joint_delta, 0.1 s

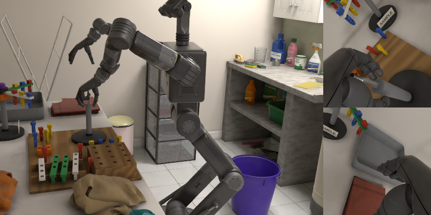R joints 101 65 -79 106 -105 80 -138, 498 -315 1126, 0 0 -100, 100 0 0, 96, tips 15 -12 123, 21 106 124, 4 106 125, -13 107 122, -28 104 102. L joints 124 16 -128 117 65 -55 106, 444 29 992, -1 -1 -100, -100 8 1, 35, tips 15 -22 124, 24 -72 125, 7 -72 125, -10 -40 66, -21 -39 60. Torso joints 317. Base. Camera 324 1787 1542, -12 -94 -30, -99 12 4

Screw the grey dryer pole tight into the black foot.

R500499500500500501501500t500500500 L438448580445578280684501t501500500i501500500m500499500r500500500l500500500 B500500500
